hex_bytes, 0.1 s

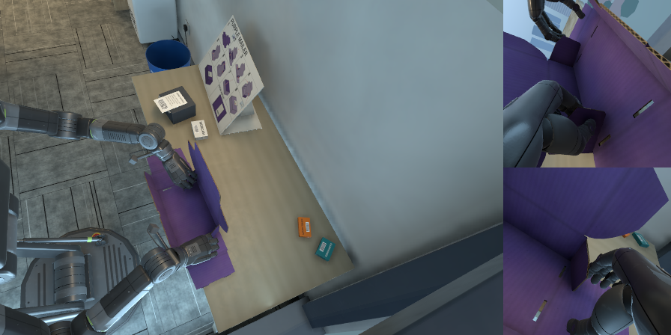R -26 1036 287, 9 98 19, 87 -17 47, 60, tips 15 9 125, 21 85 126, 4 84 126, -12 84 122, -27 85 109. L -95 1051 533, 39 91 13, -47 8 88, 0, tips 20 -52 118, 16 -61 125, 4 -57 124, -12 -51 120, -25 -54 109. Base. Camera 1862, 12 86 50, 99 -14 0

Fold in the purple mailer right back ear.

8557EF8047EA7BD7B89A480D8887E68007AF7F38007D87F3800838800800828800800800800800800800FE8800800800800800800800800800800800800800800800800800800
